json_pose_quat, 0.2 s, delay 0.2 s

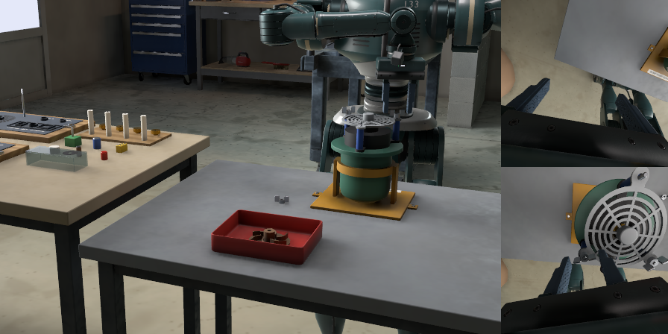R 361 51 236, 0 0 -100, 18 -98 0, 46. L 299 373 310, 0 0 -100, 0 -100 0, 110. Base. Camera 2080 114 599, -93 -23 -29, -24 97 0
{"right": {"position": [0.361, 0.051, 0.236], "rotation": [0.000, -0.996, -0.089, 0.001], "gripper": 0.046}, "left": {"position": [0.299, 0.373, 0.310], "rotation": [0.000, -1.000, -0.001, -0.001], "gripper": 0.110}, "base": [0.000, 0.000, 0.000]}

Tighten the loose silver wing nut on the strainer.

{"right": {"position": [0.372, 0.054, 0.236]}}
